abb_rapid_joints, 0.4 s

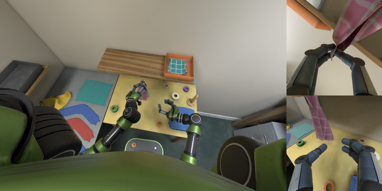R joints 14 -25 115 73 -93 14, 415 -93 234, 74 56 -38, 60 -80 0, 37, tips 0 -27 145, 12 27 146, -12 27 146. L joints -36 -24 127 -59 -58 -5, 489 65 360, 93 -37 0, 32 80 -50, 0, tips 0 4 141, 12 -5 145, -12 -4 144. Torso joints 751. Base. Camera 93 8 957, 45 6 -89, 13 -99 0
T_ROB_R: MoveAbsJ [14.2,-24.8,114.7,73.3,-93.3,13.6], vmax, fine, tool0;
T_ROB_R: g_MoveTo 37.0;
T_ROB_R: Set_thumb [0.0,-27.2,145.3];
T_ROB_R: Set_index [11.5,26.8,146.3];
T_ROB_R: Set_middle [-11.5,27.0,146.3];
T_ROB_L: MoveAbsJ [-36.0,-24.5,127.2,-58.7,-58.5,-4.6], vmax, fine, tool0;
T_ROB_L: g_MoveTo 0.0;
T_ROB_L: Set_thumb [0.0,3.7,141.3];
T_ROB_L: Set_index [11.5,-4.8,144.8];
T_ROB_L: Set_middle [-11.5,-4.4,144.4];
Set_torso [750.6];
Set_base [0.0,0.0,0.0];

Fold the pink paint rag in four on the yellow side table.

T_ROB_R: MoveAbsJ [12.2,-16.4,98.1,78.2,-98.5,-0.8], vmax, fine, tool0;
T_ROB_R: g_MoveTo 30.8;
T_ROB_R: Set_thumb [0.0,-23.7,145.7];
T_ROB_R: Set_index [11.5,24.5,145.9];
T_ROB_R: Set_middle [-11.5,24.7,145.9];
T_ROB_L: g_MoveTo 0.1;
T_ROB_L: Set_thumb [0.0,-10.1,133.4];
T_ROB_L: Set_index [11.5,7.1,138.4];
T_ROB_L: Set_middle [-11.5,6.6,138.9];
